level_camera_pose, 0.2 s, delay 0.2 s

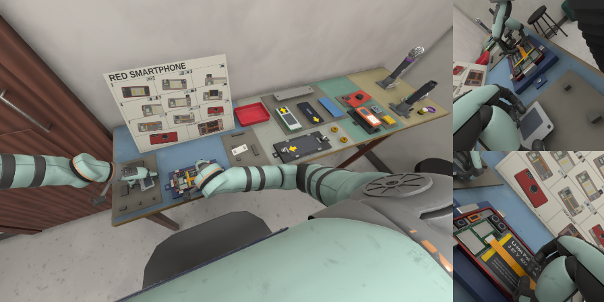R -75 567 245, -1 100 2, -36 -2 93, 0, tips 15 30 90, 16 48 91, 6 37 55. L -280 576 218, 0 100 -1, -88 0 -47, 27, tips 13 -12 91, 13 -66 91, 5 -37 62. Base. Head -20 54. Camera 585, 2 85 53, 100 -2 0
R481642311499600502464498593000t500500500i500500500m500500500 L430644305500600499412500453027t500500500i500500500m500500500 B500500500 E500500

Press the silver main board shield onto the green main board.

R481642311499600502464498593006t500495500i499503500 L430644305500600499412500453011t501497500i500504499m500500497
